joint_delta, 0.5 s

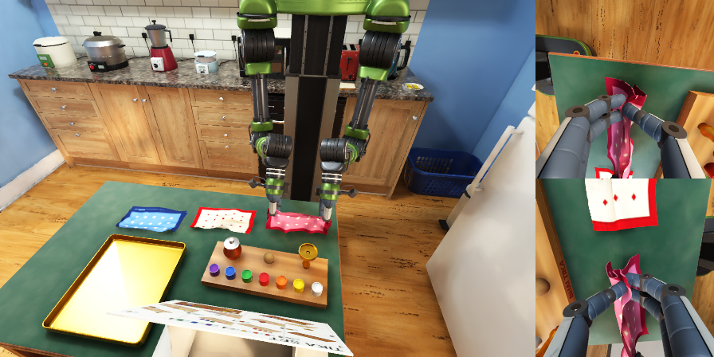R joints -19 8 117 -13 -86 -164, 523 -95 876, 0 0 -100, -100 1 0, 0, tips 0 -5 142, 12 8 144, -12 8 144. L joints -21 8 116 -14 -86 -162, 520 77 874, 0 0 -100, 100 1 0, 0, tips 0 5 141, 12 -7 145, -12 -7 144. Torso joints 561. Base. Camera 1145 -21 1534, -77 -12 -63, -15 99 0

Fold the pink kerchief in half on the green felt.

R485476579490444498500t500517490i500485493m500484492 L482480577489441500500t500483491i500516493m500516492 B500500500
